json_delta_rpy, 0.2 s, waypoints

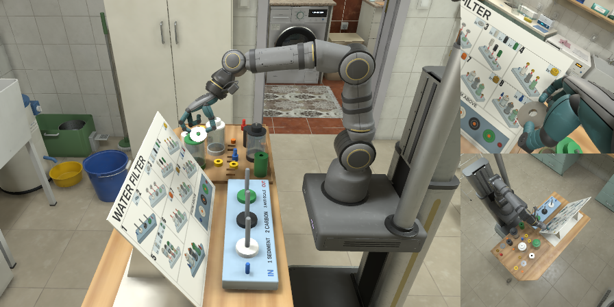R 517 44 203, -3 34 -94, 100 8 0, 25, tips 14 14 91, 13 65 92, 5 38 53. Base. Camera 408 883 684, 2 -84 -55, -100 -2 0

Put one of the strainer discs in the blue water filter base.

{"arm": {"position": {"x": -18.3, "y": 75.5, "z": -3.2}, "rotation": {"roll": 0.4, "pitch": 0.2, "yaw": 1.5}, "grip": 0.12, "thumb": {"thumb_x": 0.4, "thumb_y": 9.9, "thumb_z": -2.2}, "index": {"index_x": 1.1, "index_y": -10.0, "index_z": -3.2}, "middle": {"middle_x": 0.0, "middle_y": 0.0, "middle_z": -0.1}}, "base": {"forward": 0.0, "left": -0.1, "turn_left": 0.0}}
